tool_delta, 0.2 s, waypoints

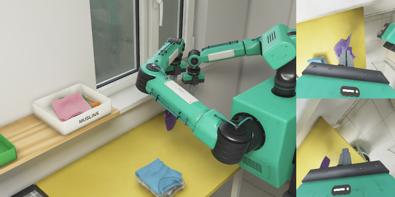R 235 951 1739, -1 100 0, 98 1 21, 0. L 120 830 1605, -2 100 2, 91 1 40, 2. Base. Camera 1907, 0 49 87, 100 0 0

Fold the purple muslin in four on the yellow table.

R500500500500500500501 L487500521500502500498 B500500500
